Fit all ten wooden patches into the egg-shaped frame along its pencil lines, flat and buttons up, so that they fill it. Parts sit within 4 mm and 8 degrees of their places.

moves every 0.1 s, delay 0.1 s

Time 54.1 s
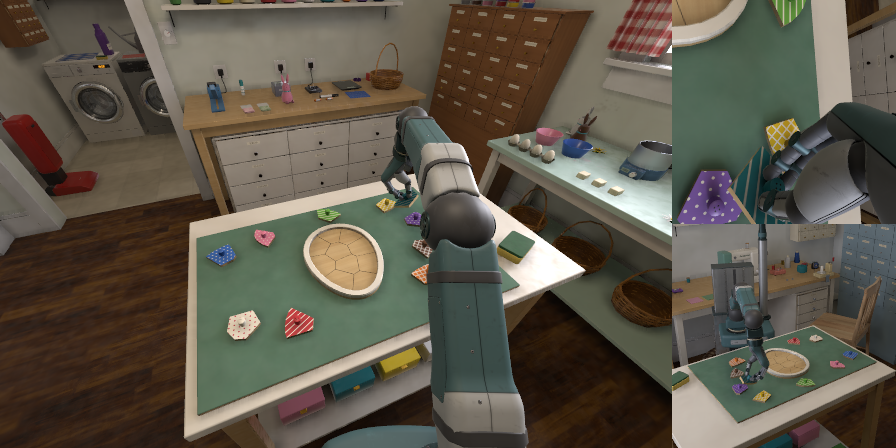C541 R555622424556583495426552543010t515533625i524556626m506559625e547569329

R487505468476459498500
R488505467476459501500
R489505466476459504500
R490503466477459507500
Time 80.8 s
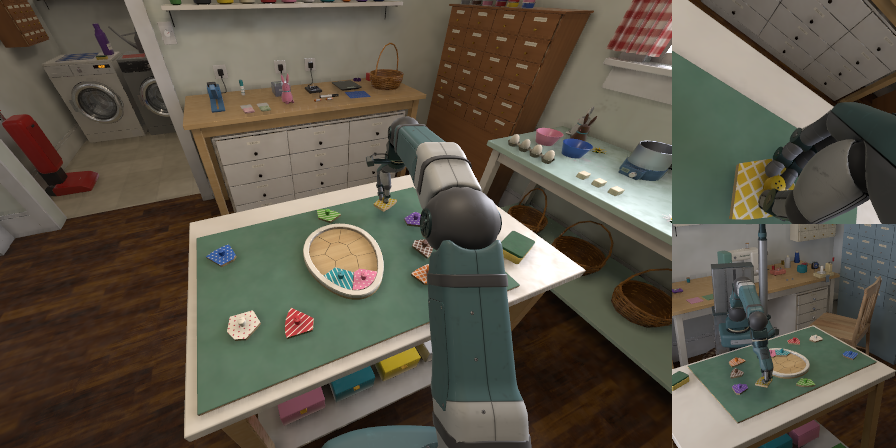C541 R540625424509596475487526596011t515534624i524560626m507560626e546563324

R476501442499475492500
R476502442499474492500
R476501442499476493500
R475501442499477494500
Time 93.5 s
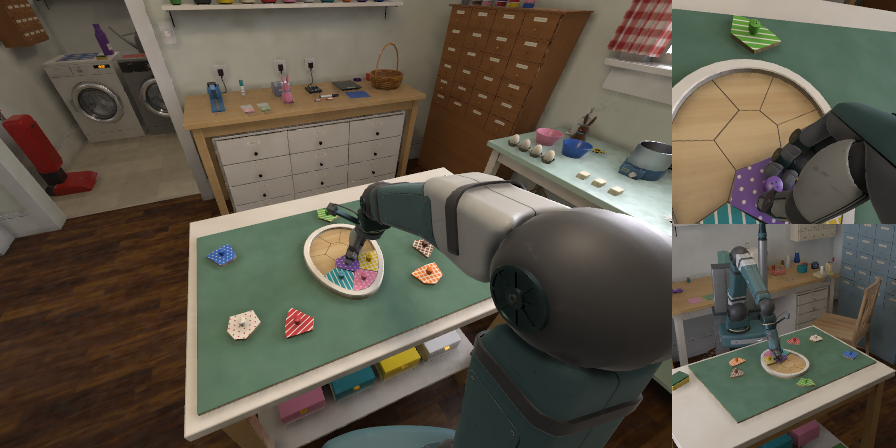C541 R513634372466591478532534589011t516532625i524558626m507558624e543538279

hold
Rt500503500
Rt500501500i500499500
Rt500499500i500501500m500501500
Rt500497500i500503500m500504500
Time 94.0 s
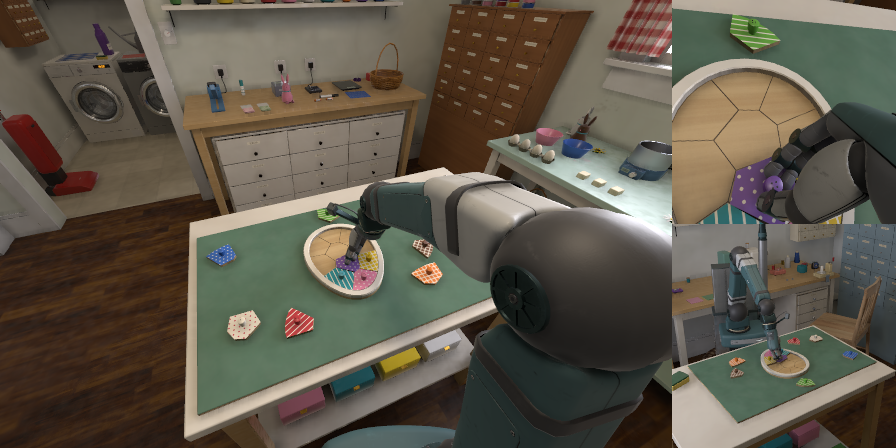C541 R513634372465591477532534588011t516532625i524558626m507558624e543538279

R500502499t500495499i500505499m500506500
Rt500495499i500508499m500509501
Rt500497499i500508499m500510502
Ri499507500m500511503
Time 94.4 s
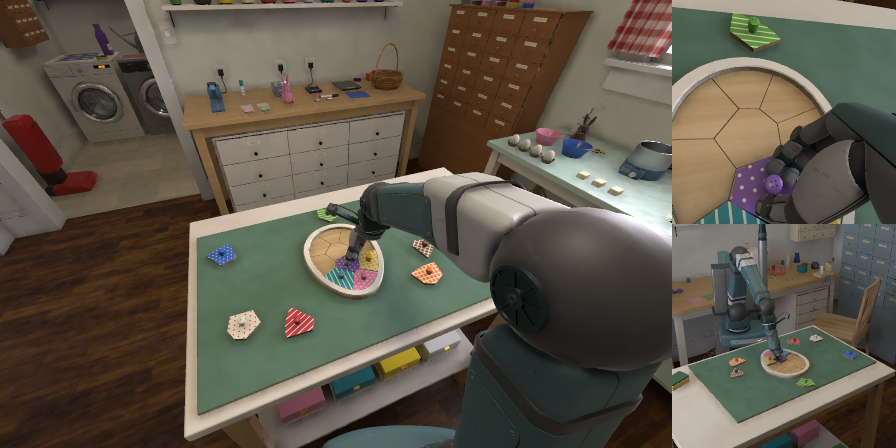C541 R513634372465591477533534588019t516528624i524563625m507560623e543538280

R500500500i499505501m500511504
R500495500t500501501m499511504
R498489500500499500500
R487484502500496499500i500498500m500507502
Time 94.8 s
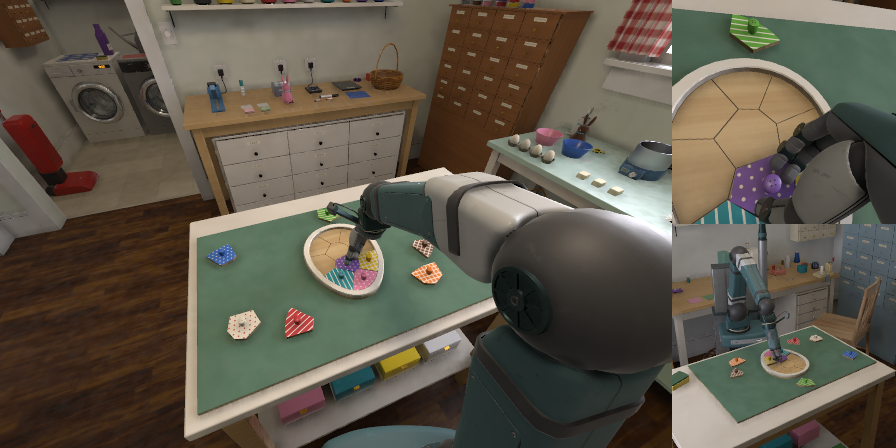C541 R513633372465591477533535588027t516527624i523570625m506567625e543538279

R474483503500491499500i501497500m500498500
R457488505500485498500i501497500m501494499
R445494506501480497500
R435498507502475496500i500499500
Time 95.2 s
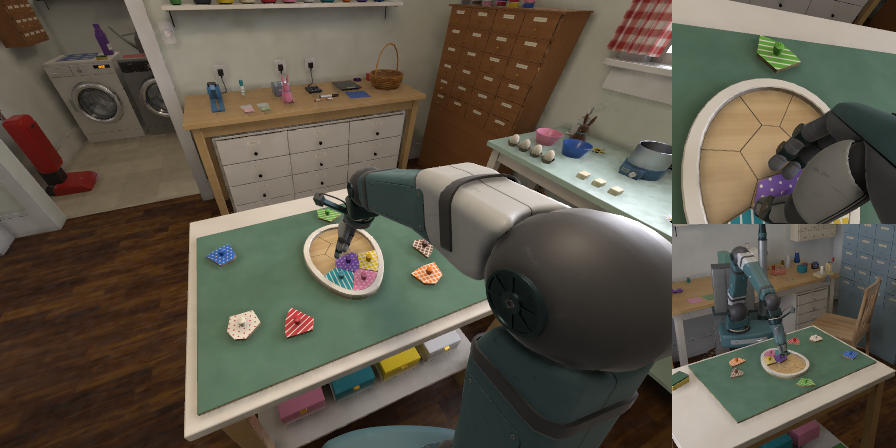C541 R503627373470592473522534591027t516527625i524567625m506570626e541538280

R430500507503472495500m500498499
R427500507503469495500
R426500506504468494500
R426500505504468494500
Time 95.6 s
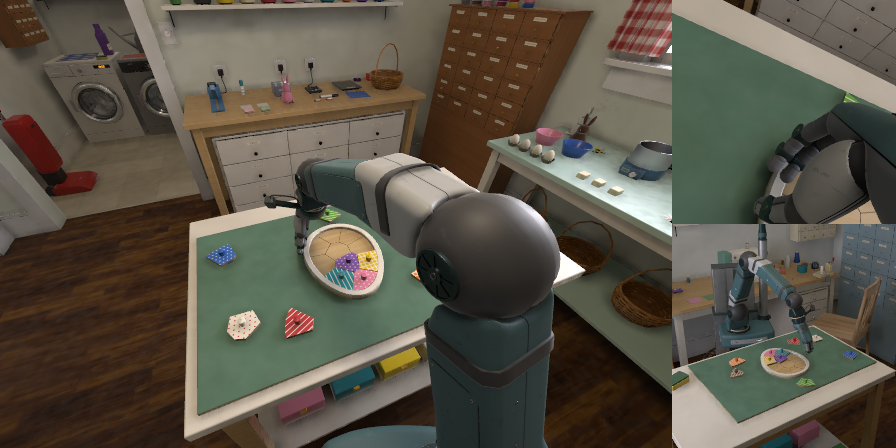C541 R477627376489594468487531594024t516527625i524567625m507567625e531543291

R427500504505469495500
R428500504505472495500
R431501504504476496500
R438503504503481497500
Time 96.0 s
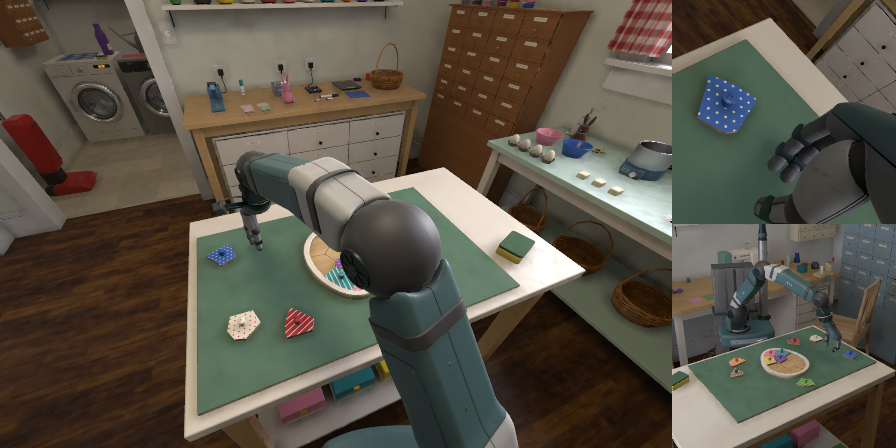C541 R448627378510596473450528582024t516527625i524567625m507566625e515553302

R449506503502486499500
R463509502502491500500
R476512501501495500500
R488509500501497500500
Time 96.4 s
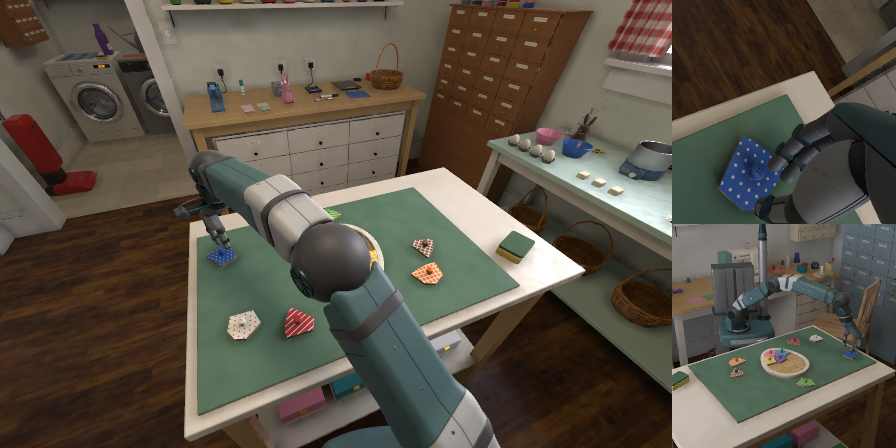C541 R427629380519596479434528570024t516527625i524567625m507566625e501568309

hold
hold
hold
R500506500t499506499i500495500m500495500
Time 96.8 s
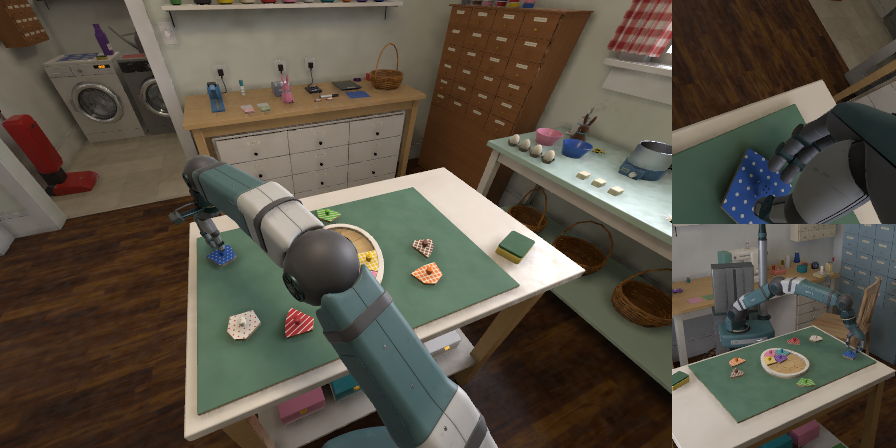C541 R424631380520596481432528568024t516527625i524567625m507566625e499570310

R501511500
R501513500t500506500i500495500m500495500
R500511500t500504500i500495500m500495500
R500507500t500501500i500495500m500495500
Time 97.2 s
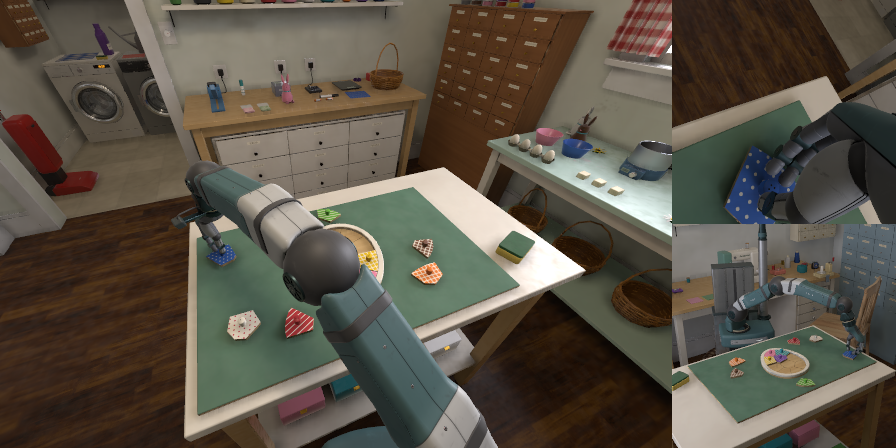C541 R425635380520596481432528568014t515533624i524562625m507562625e499570310

Rt500499500i500495500m500495500
Rt500504499i500499500m500500499
hold
hold
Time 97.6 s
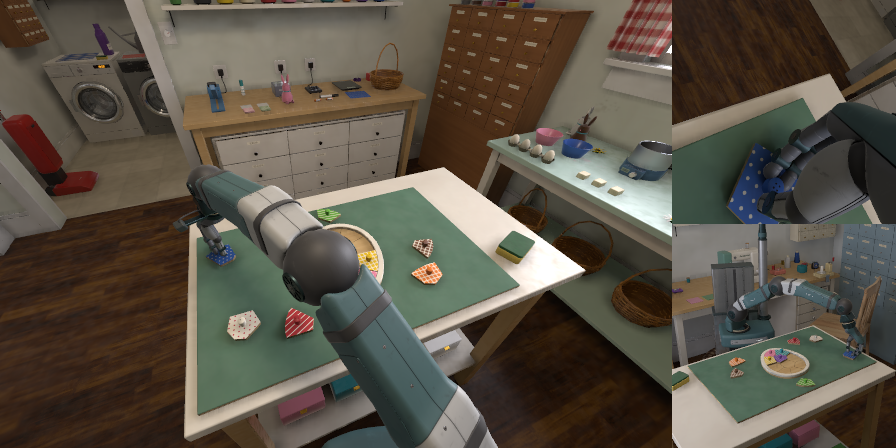C541 R424636380519596481432527568011t515532625i524558626m507558625e499571310

hold
Rt501504499
R501501500499501500500
R504498501499505501500
R510496502498510502500
R519494503496519504500
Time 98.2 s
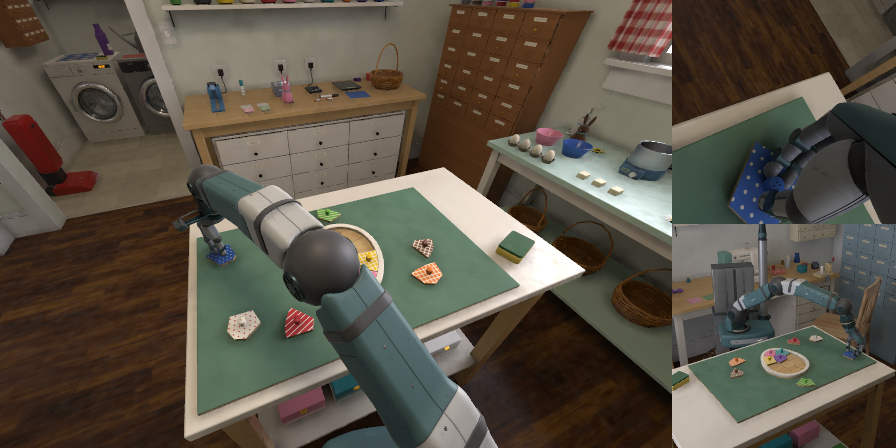C541 R425636380518596479434527570011t515533625i524559626m507560625e499570310

R527494505493528506500
R534495506491535507500
R538496506490540507500
R540496506488541506500
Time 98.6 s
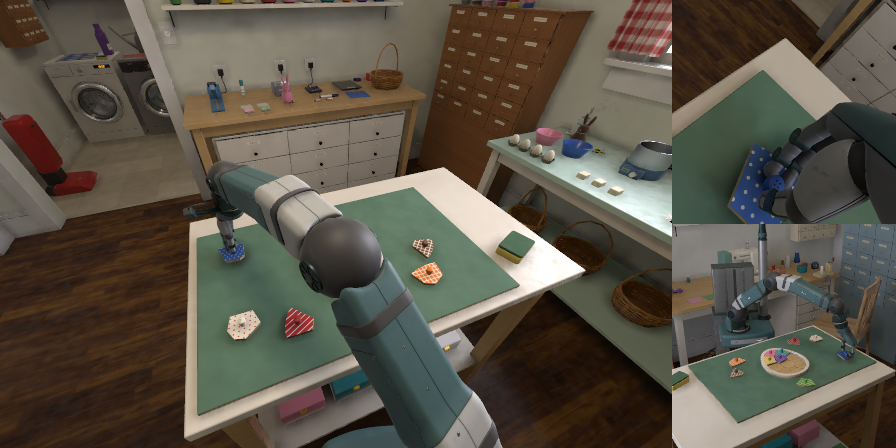C541 R432634381504595469456529585011t515534624i525560626m507560625e506563309

R540496506487541504500
R539497506487541502500
R538499505487541501500i499498499m500499500
R534500504488536500500
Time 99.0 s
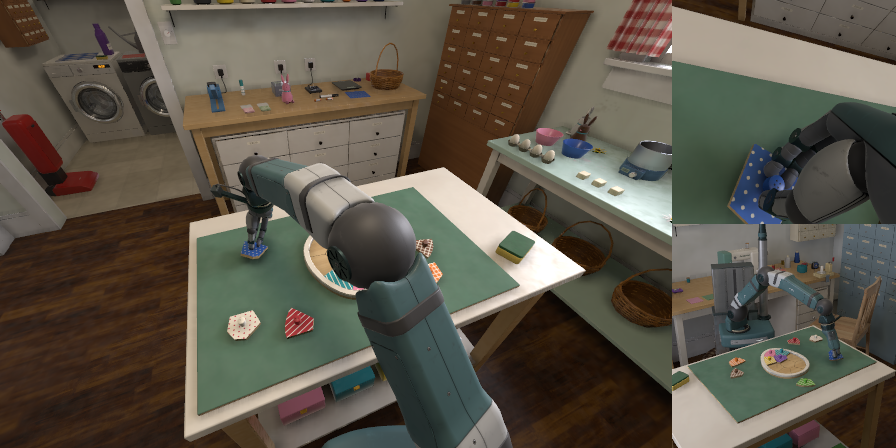C541 R449632383472587460513545588011t515534624i525560626m507560625e514557307

R528501503490530499500
R518504501493520499500
R509507500496511499500
R502507499498504499500
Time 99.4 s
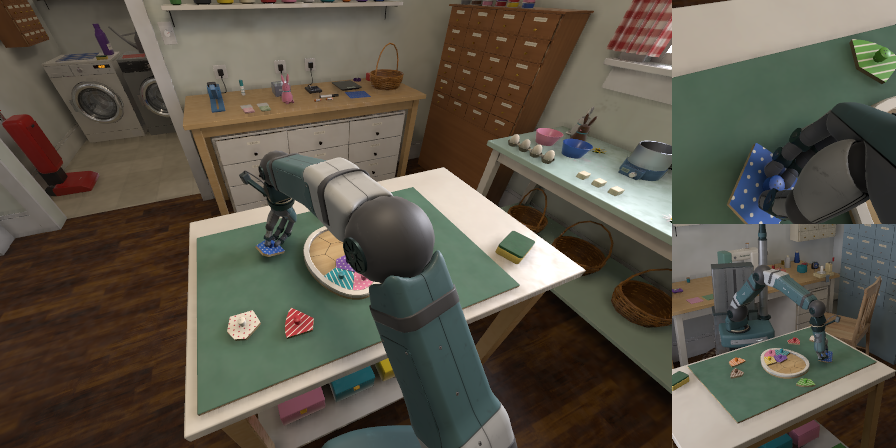C541 R460633385455582464548556567011t515534624i524560626m507560625e518556308

R498507498
R497507498500500500500
R497507498
hold
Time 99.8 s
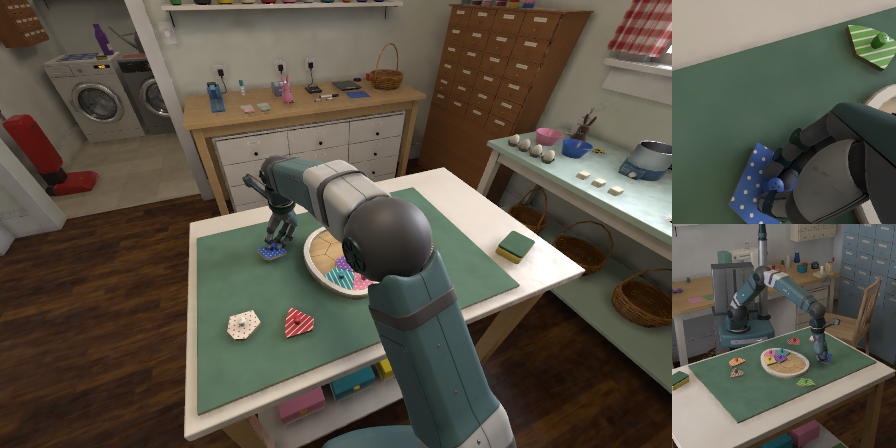C541 R460635384454581464551557564012t515532625i524558625m507559624e518556308

hold
hold
Rt500503499m500501501
R499501499500499500500t500501500m500501500
R499499500503494501500t500498500i500502500m500503500
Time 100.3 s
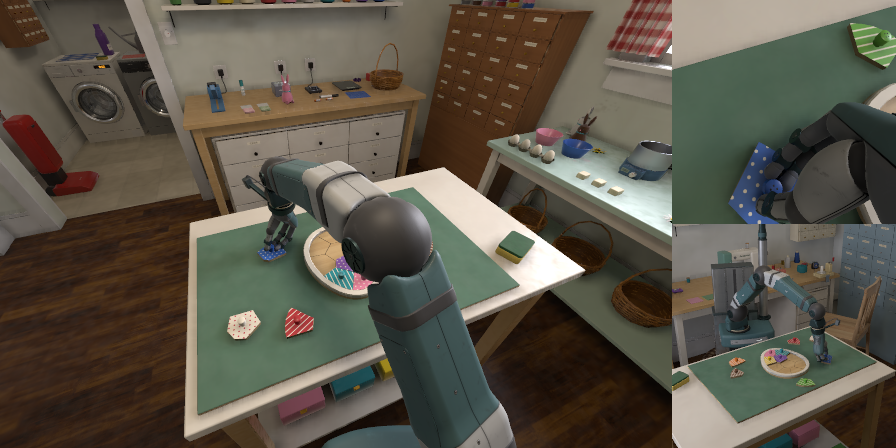C541 R460636384454581465551557564012t515530625i524557625m506557623e518556308

R499496501507487502500t500496500i500505500m500505500
R498495502512479503500t500494499i500509500m500509501
R497497501516472502500t500496499
R496498499519466500500t500499499m500505501
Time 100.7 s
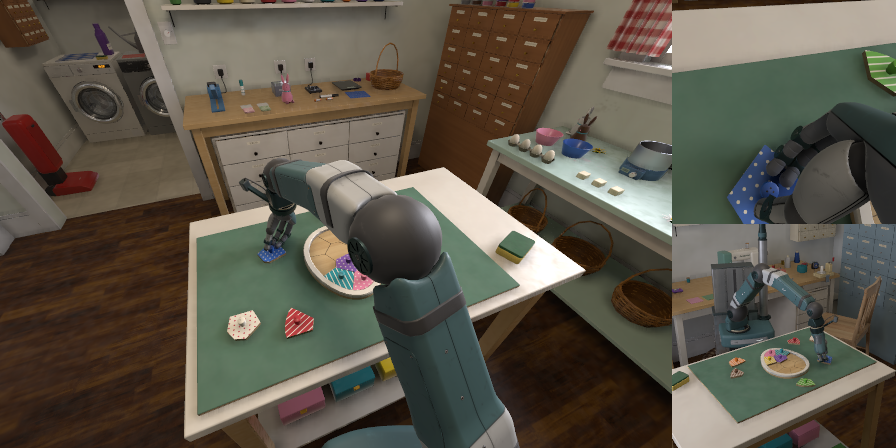C541 R459635385459584465533549580023t515525625i524564625m506563624e519554306

R495498499521462498500t500501500m500503501
R495499498522460495500
R495500497521461492500t500501500
R496501497518464490500
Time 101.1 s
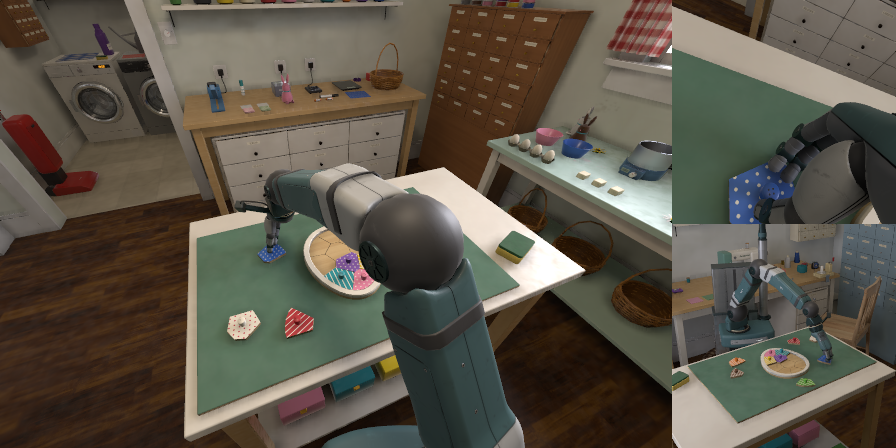C541 R458635384481595475484522596026t515525625i524567625m506567625e522550301

R496503496515468489500
R497503497511475490500
R498503497507483493500
R499501499503491496500
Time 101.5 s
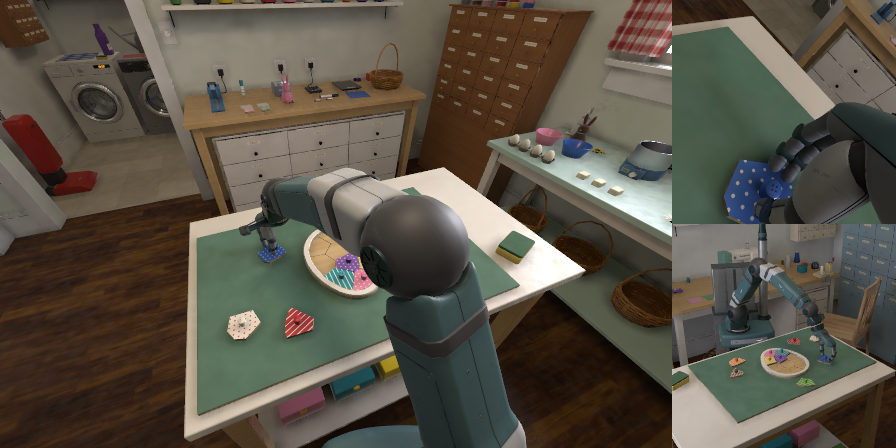C541 R458636384501599490450509586026t515526624i524567625m506567625e522548298

hold
hold
hold
R500500499500500500500t500505500i500497500m500496500
R500500498
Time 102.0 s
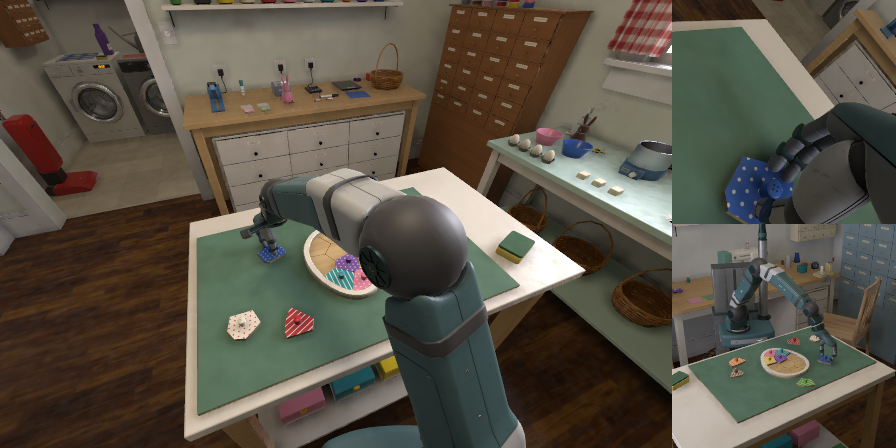C541 R458636384505600493444509582026t515526624i524567625m506567625e521549298

Ri500497500m500496500
Rt500504500i500497500m500496500
Rt500504500i500497500m500496500
Rt500504500i500497500m500496500
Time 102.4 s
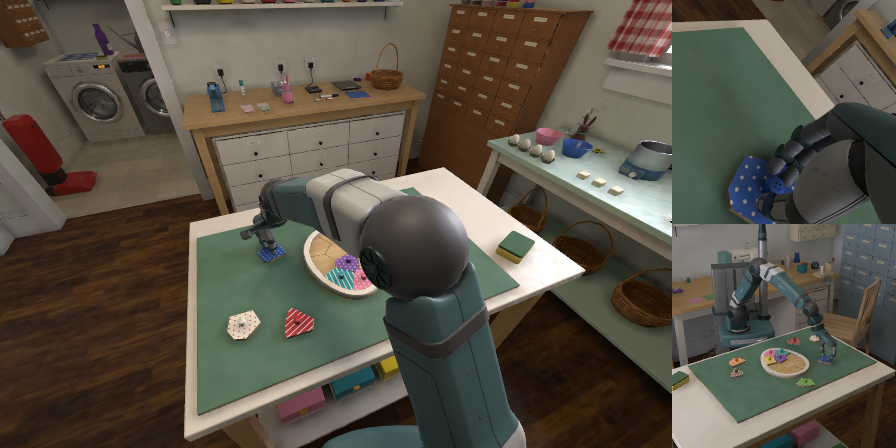C541 R458636383505600493443509582016t515532624i524563625m506562625e521548298

Rt500504500i500496500m500495500
Rt500499500m500500501
Rt500499500i500496501m500501500
Rt500503499i500501500m500498499
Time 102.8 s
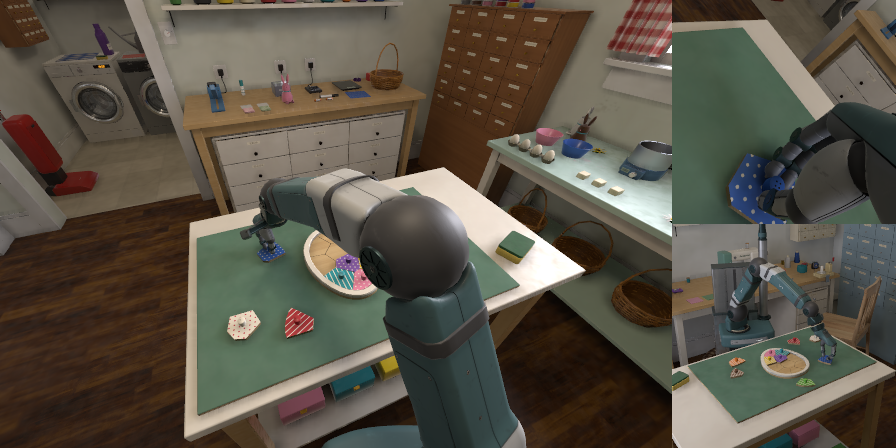C541 R458636383505600493443509582012t515533625i524559625m506559626e521548298

Rt500505499i500501500
R500499500i500501499m500497499
R501493500i500499499
R503485500
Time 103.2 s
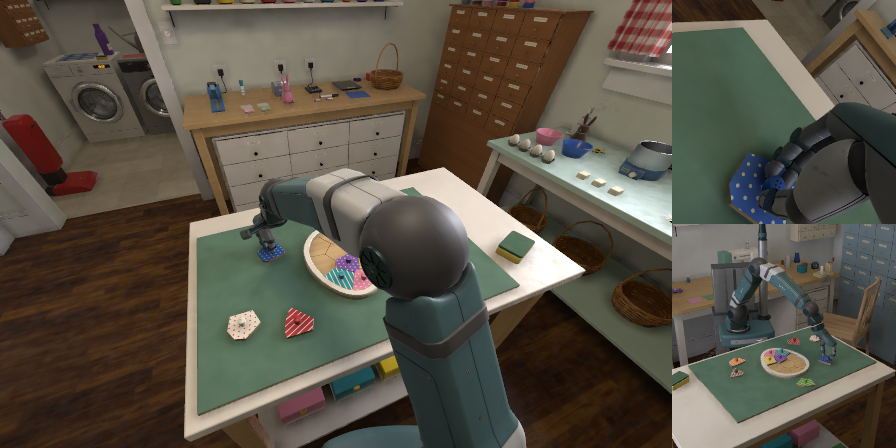C541 R458636383505600493443509582011t516534624i524560625m507559625e521548298

R513479501500502500500i500499500
R526478502500504500500
R543484503500507500500
R556491505500510500500
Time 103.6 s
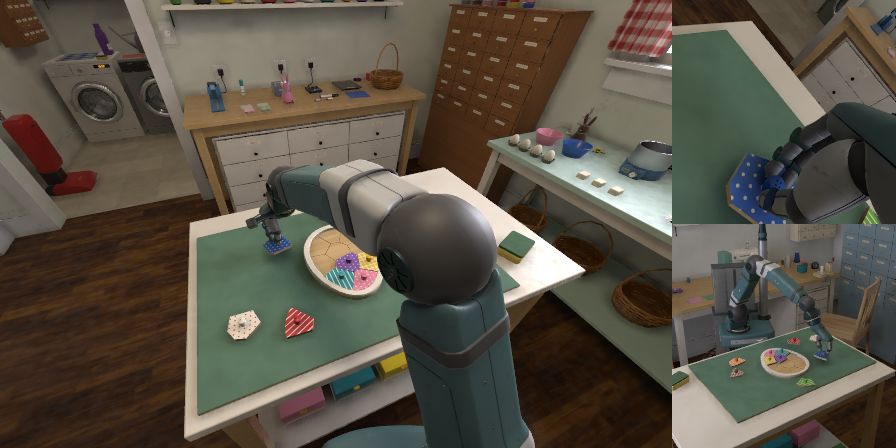C541 R465628384505600493447509584010t516534624i524560625m507559625e525546295

R563497506501511500500
R565499506501512500500
R566500506500512500500
R566500506500512499500
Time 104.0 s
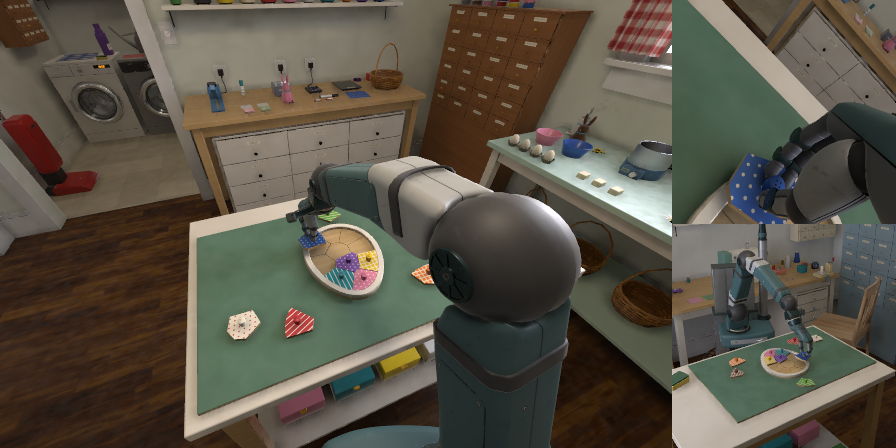C541 R490626386503600493461507592010t516534624i524560625m507559625e535541289

R562500506500512499500
R556500506501511500500
R545500505501509500500
R533500503500506499500
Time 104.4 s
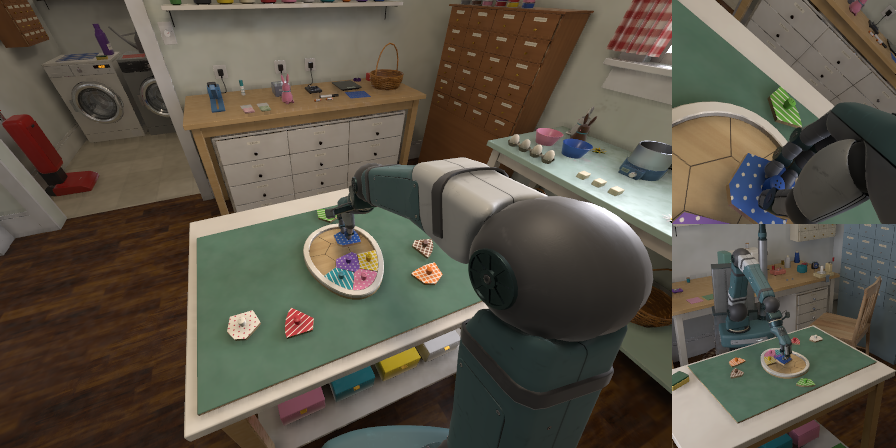C541 R513626388502600494477506597010t516534624i524560625m507559625e541539284

R519500502
hold
R502500501500501500500
hold
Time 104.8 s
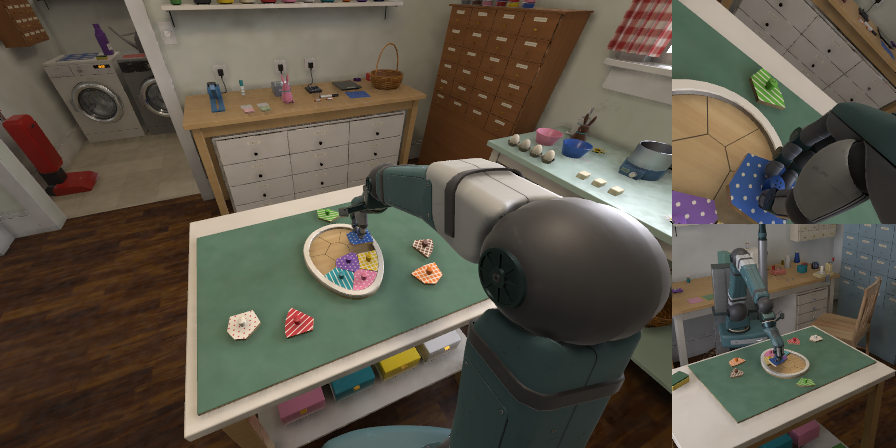C541 R520626388502600493481507598010t516534624i524560625m507559625e543539284

R501500500
R500501500500499499500
R499506499501497498500
R498511499501495497500
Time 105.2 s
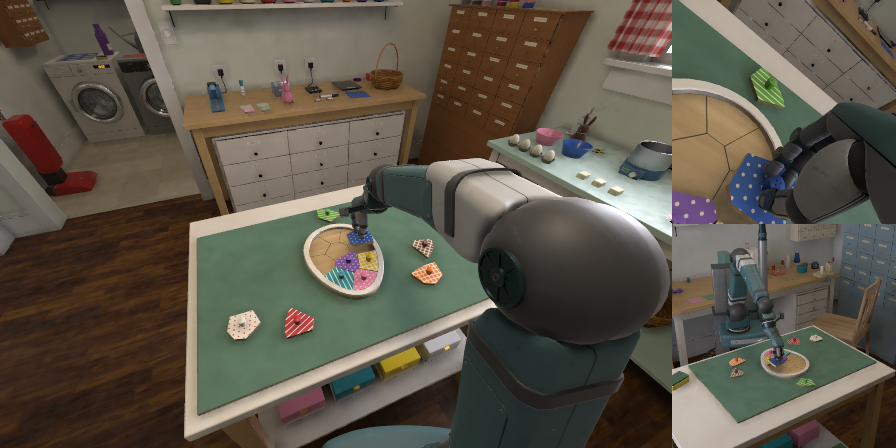C541 R520627389502600494480507598010t516534624i524560625m507559625e543539284

R498513499501496498500
R499511499
R501508499
R502506498
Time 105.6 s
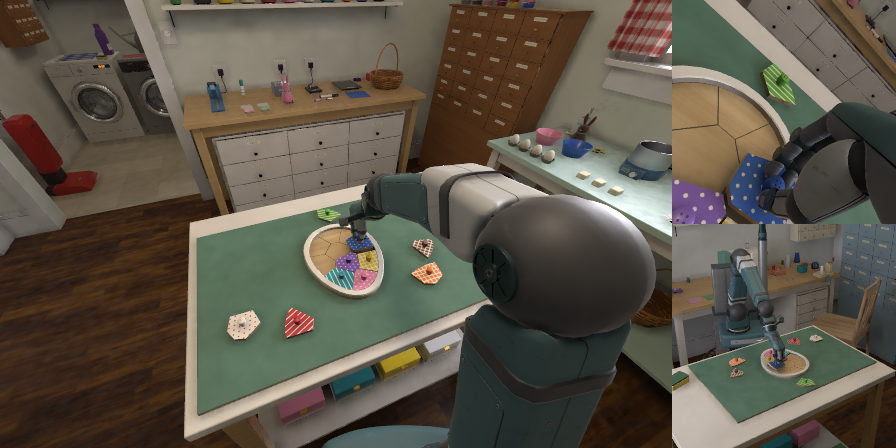C541 R519631388505600495476506597010t516534624i524560625m507559625e542539285

R504504497
R504502497
R504503498500500499500
R503504499
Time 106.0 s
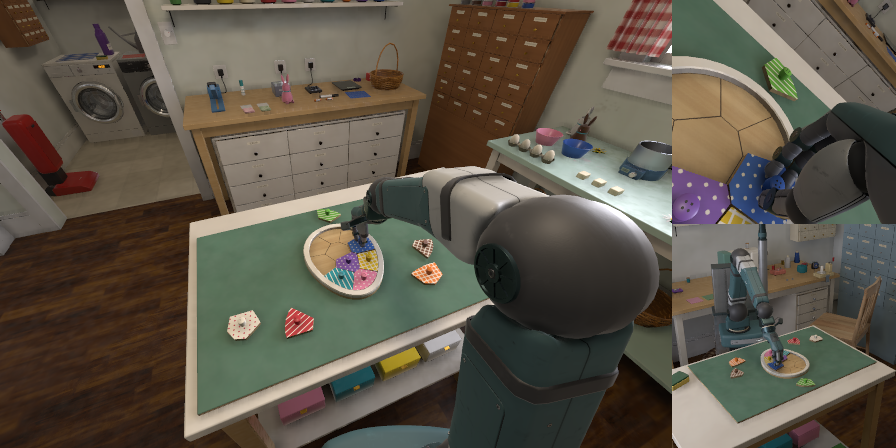C541 R521633387505600495477506597010t516534624i524560625m507559625e542539285

R502503499
hold
hold
hold
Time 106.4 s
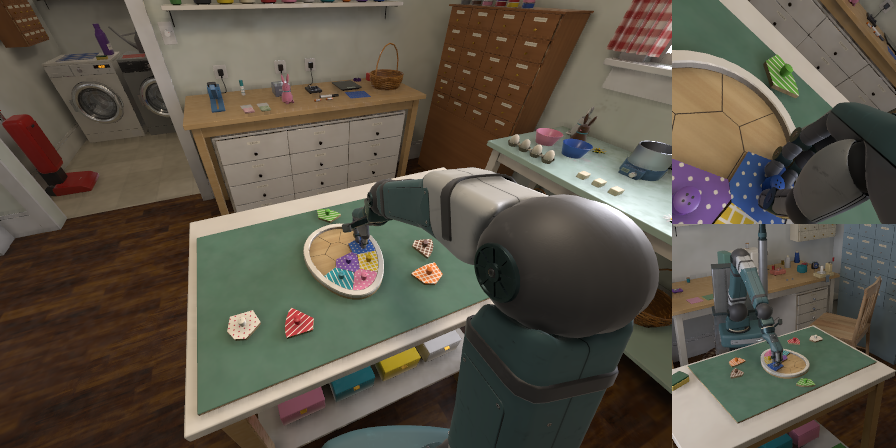C541 R521634387506600495476506597010t516535624i524560625m507559625e543539285

R500500501
R499500502500499500500
hold
hold
hold
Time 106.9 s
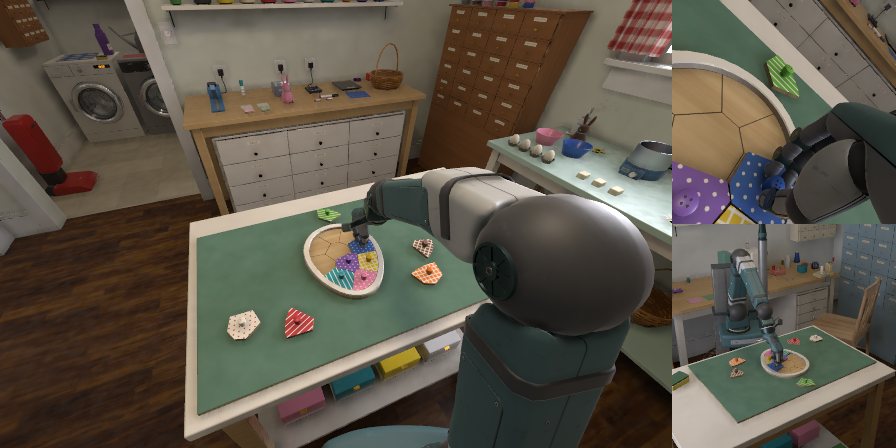C541 R521634387506600495476506597011t516534625i524560625m507559626e542540286

Rt500501500m500499500
Rt500499500i500499500m500499500
Rt500498500i500502500m500502500
Rt500496500i500505500m500505500
Rt500494500i500508500m500508500
Ri500505500m500506500
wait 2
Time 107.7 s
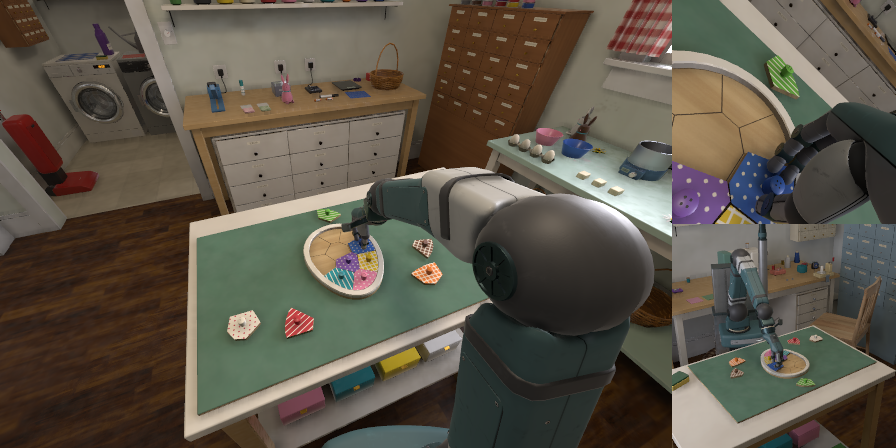C541 R521634387506600495476506597023t515528625i524566625m507566626e542540286

R500497500
R500491500
R498486497500499500500
R494484491500498500500
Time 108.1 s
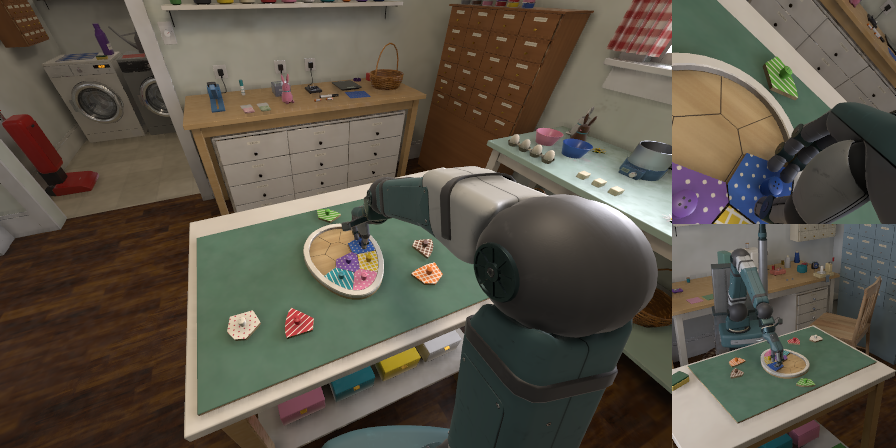C541 R521633387506600495476506597024t515527625i524566625m507567626e543539285

R488486482499497500500
R481490473498495500500
R476495465497494500500
R471498459496492500500
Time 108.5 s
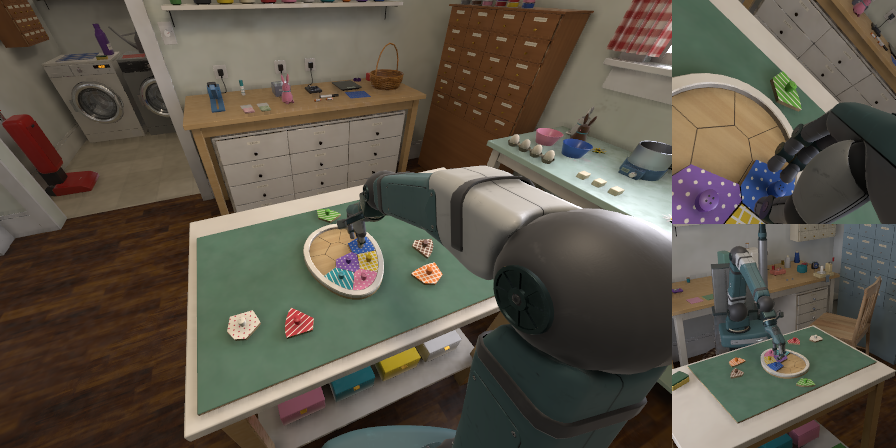C541 R517627381507600494471508596024t515527625i524566625m507567626e543538278

R468500456494492500500
R467500456493491499500
R466501456493491499500
R466500455493490498500
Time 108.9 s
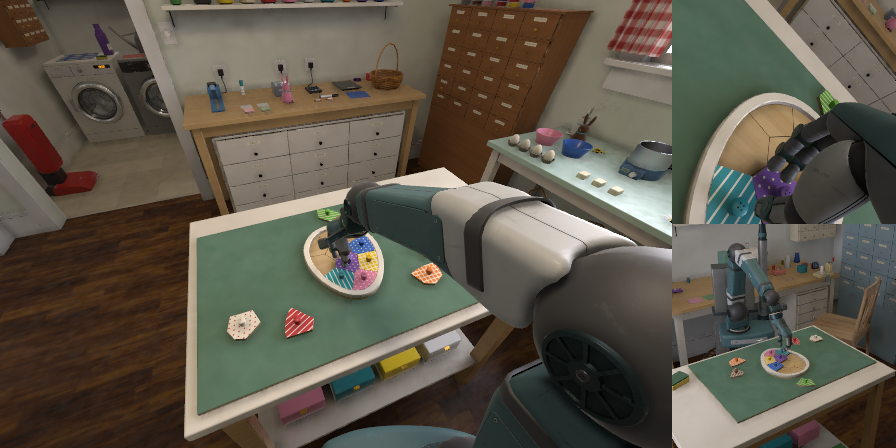C541 R505627363508599488460514591025t515527625i524566625m507567626e544536268

R465500454493489498500
R465501454494489498500
R467502457495489498500
R470504461496489498500
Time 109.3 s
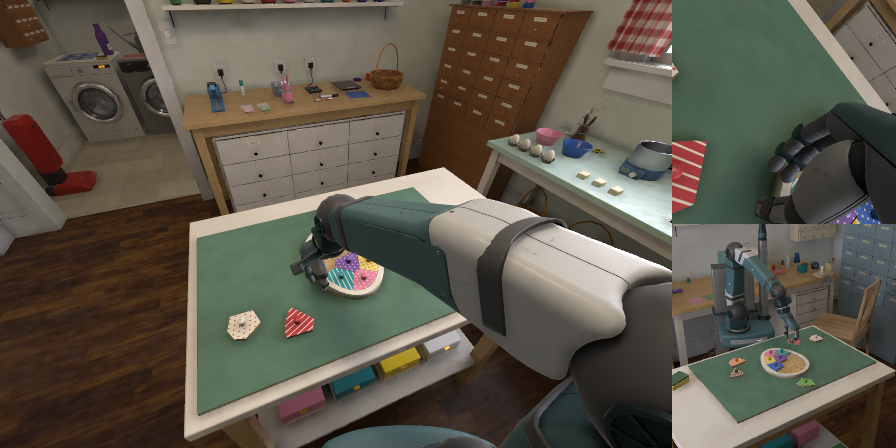C541 R492627344513597481448523582025t515527625i524566625m507567626e546536262

R475507468497491499500
R482511477498494499500
R489511487499496500500
hold
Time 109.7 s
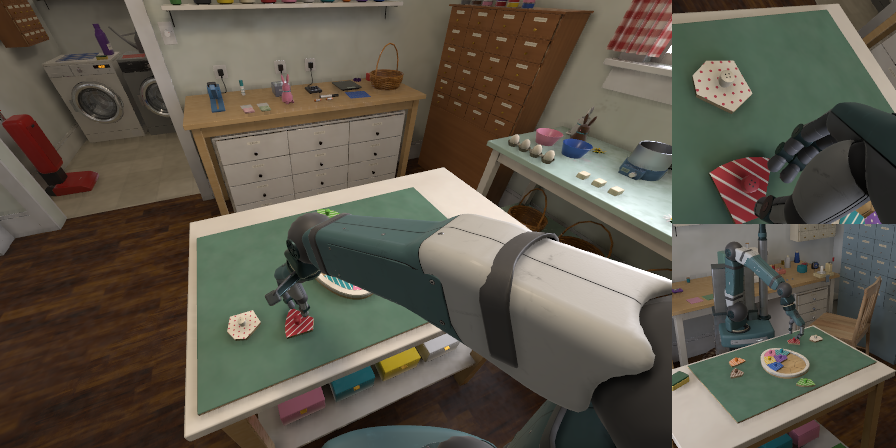C541 R484629333518596480438527574025t516527625i524566625m507567626e547536261

hold
hold
R499500499
hold
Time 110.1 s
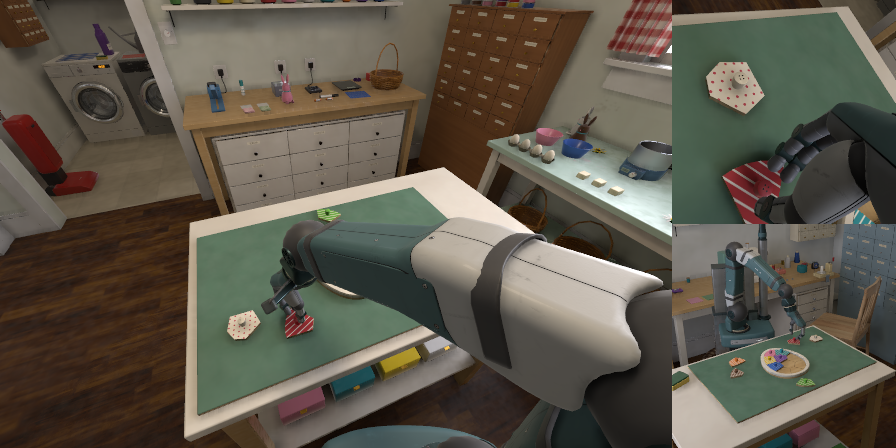C541 R482631330518596479437527572025t515527625i524566625m507567626e546536262

hold
R499500499
hold
hold
hold
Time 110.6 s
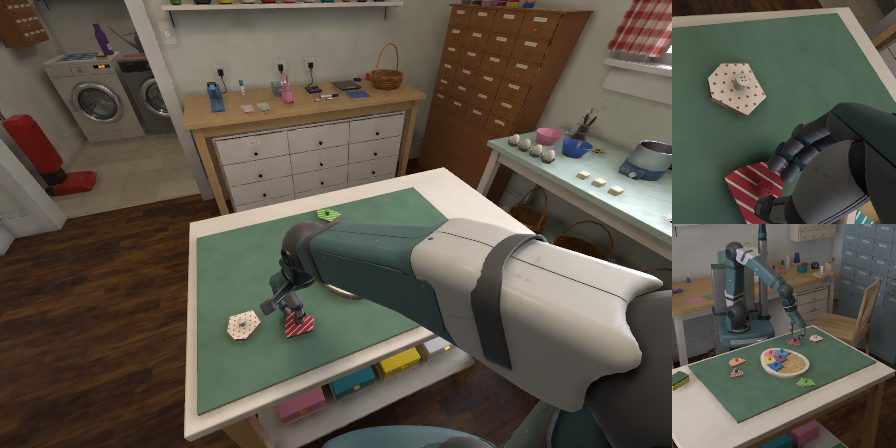C541 R481631330518596479437527572025t515527625i524566625m507567626e546536262

R501506500t500507500i500495500m500494500
R501511501
R501513501i500495500m500494500
R500511500t500505500i500495500m500494500
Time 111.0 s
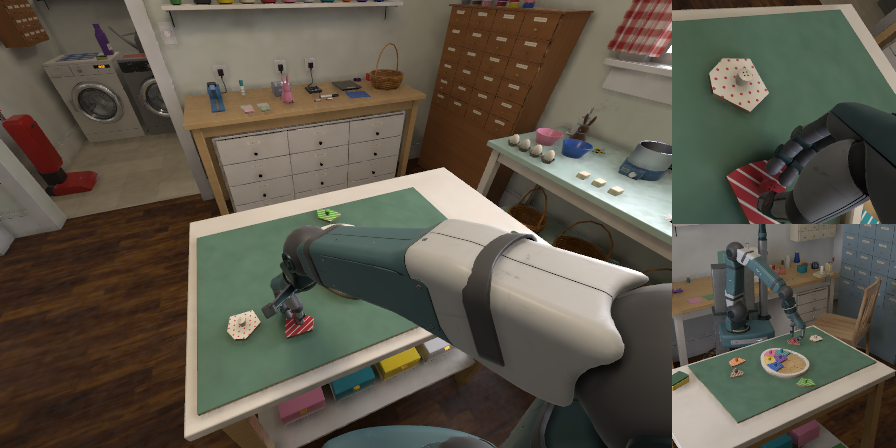C541 R482634330518596479437527572015t516533625i524562625m507562626e546536263

R500507499t499500500i500495500m500494500
R500503500i500495500m500499500
Rt500503499i500498500m500498499
Rt500507498
Ri499500499m500497499
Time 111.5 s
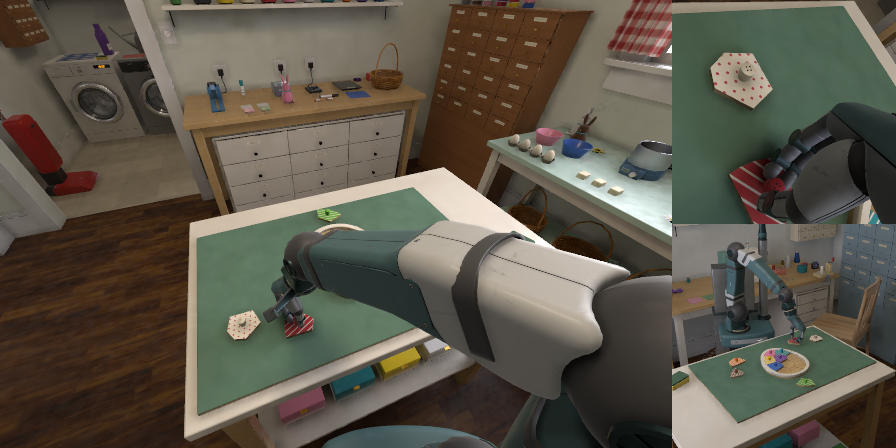C541 R482636330518596480437527572011t515533625i524558626m507558626e545536264

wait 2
R500500500499501500500
R501498501498505501500
R502495502497511503500
R504494502495522506500
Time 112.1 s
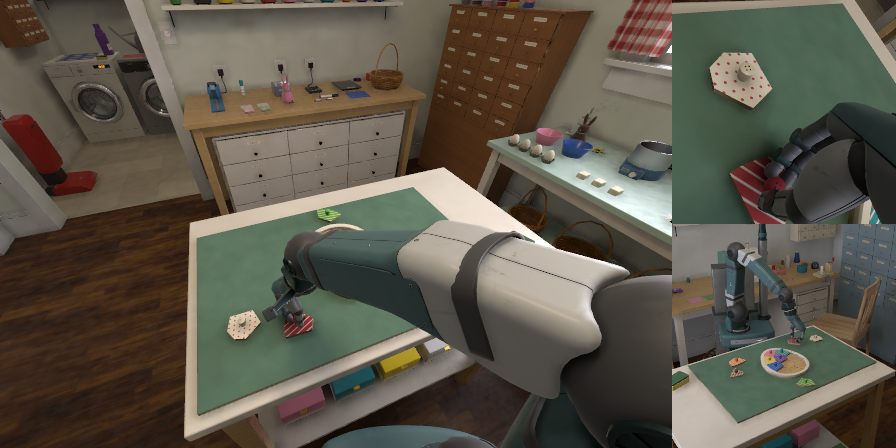C541 R482636330517596478439528574011t515533625i524559625m507559626e545536264

R505496503492531507500
R506497504489538507500
R507496505487542507500
R508495504486544505500
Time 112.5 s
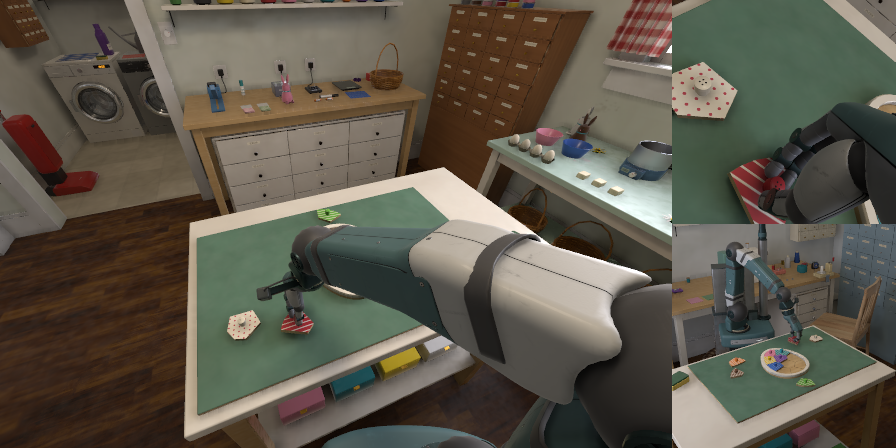C541 R483634331497593465470533590010t515534625i524559625m507559626e546536263

R508495503485544503500
R507497503485543500500
R506497503485541498500
R506499502487535497500
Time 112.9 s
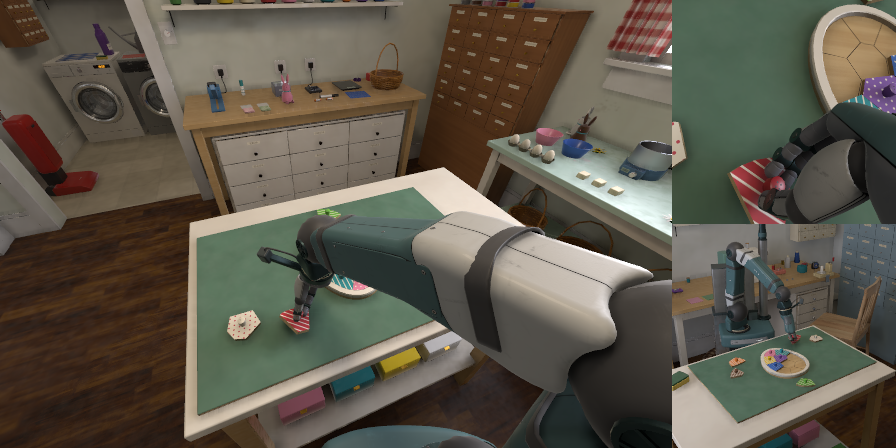C541 R484632332467584458525551582010t515534625i524559625m507559626e545536264

R504500501490528496500
R501504499494517497500
R498508499
R497509498500501500500
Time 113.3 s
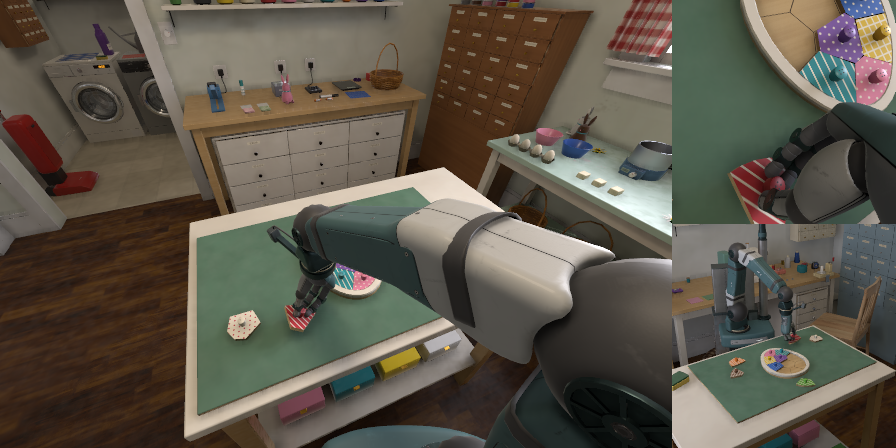C541 R485632332454580462556560557010t515534625i524559625m507559626e543536267

R497508497500500500500
R497507497
R497507498
R498505499
